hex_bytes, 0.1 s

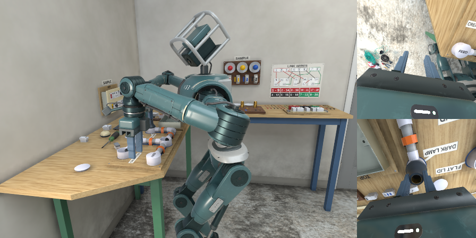R -185 344 1238, 0 100 0, -19 0 -98, 32. L -148 275 631, -5 100 1, 24 0 97, 42. Base. Camera 1277, -1 26 96, 100 4 0

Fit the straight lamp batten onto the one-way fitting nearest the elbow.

802802827800800800FE38008008008008008009F2800800800
